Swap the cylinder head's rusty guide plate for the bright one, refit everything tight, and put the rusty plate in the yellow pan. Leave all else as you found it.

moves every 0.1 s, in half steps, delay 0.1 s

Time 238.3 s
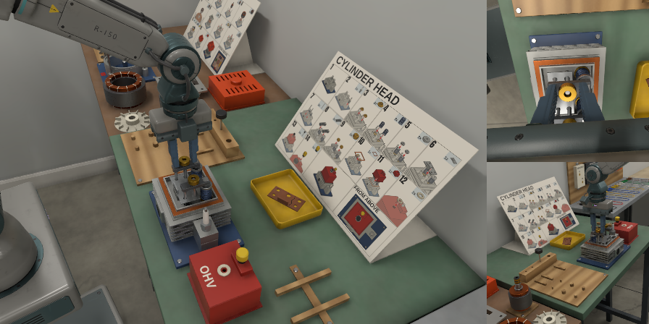C541 R476630397500600500579500561029e404531364

hold
hold
R500500500500500500500
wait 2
R500500500500546500480
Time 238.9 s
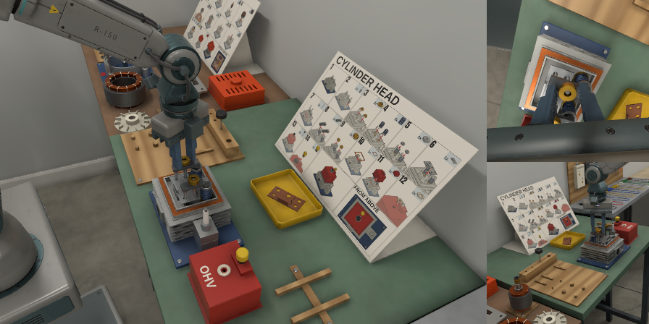C541 R476630398500600500564500577029e404531364

R500500500500592500500
R500500500500616500500
R500500500500616500500
R500500500501616499500
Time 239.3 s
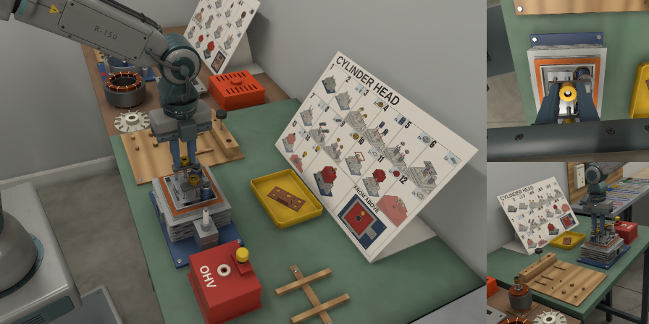C541 R476630398500600500596500527021e404531365

R500500500501616499500
R500500500501616499500
R500500500501618501500
R500500500503618500500e495500510
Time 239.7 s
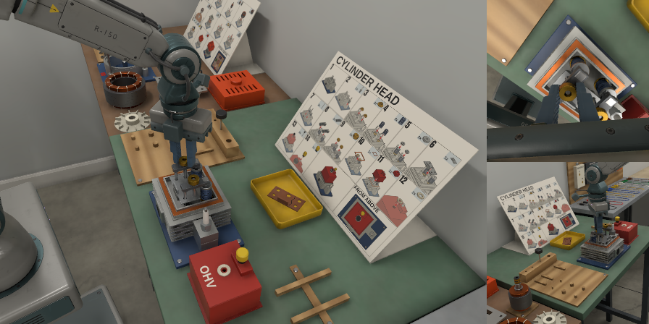C541 R476630398500600500586500449021e404531365

R500500500501616499500
R500500500500616500500
R500500500501618501500
R500500500501618501500
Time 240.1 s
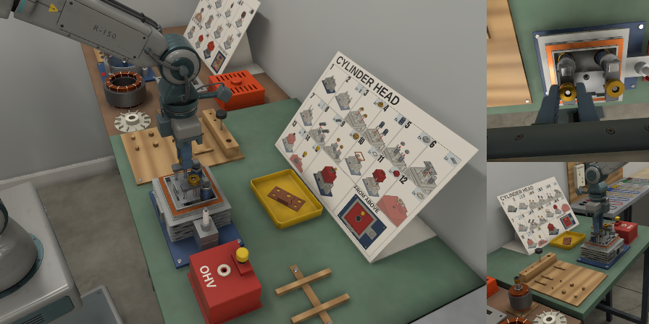C541 R476630398500600500521500402021e403531367

R499500501503616500500
R499500501501616499500
R499500501501616499500
R499500501503618500500
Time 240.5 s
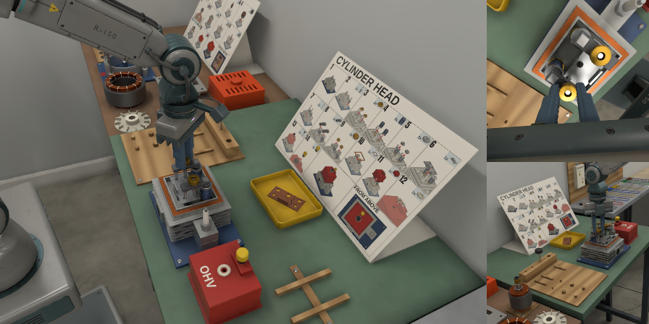C541 R476630397500600499443499418021e403531367

R499500501503618500500
R499500501501616499500
R499500501501608499500
R500500503501572499500
